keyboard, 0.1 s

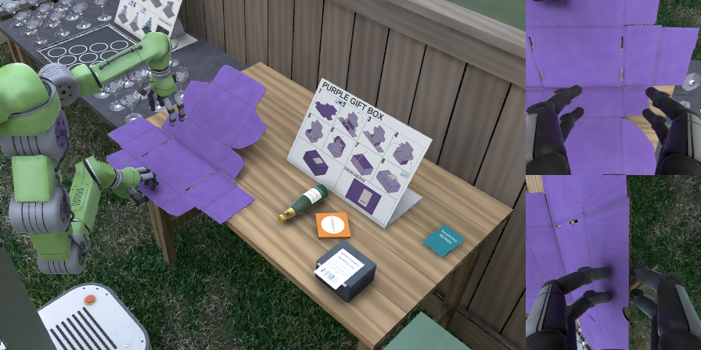R -364 1251 1248, 50 73 46, -54 68 -50, 4, tips 18 -11 128, 18 9 130, -18 10 130, -18 -10 127. L -321 1108 1466, 0 100 0, -68 0 73, 91, tips 18 54 147, 18 -53 147, -18 -54 147, -18 54 146. Base. Camera 2033, 0 69 72, 100 0 0

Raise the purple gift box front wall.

R> s1 x4
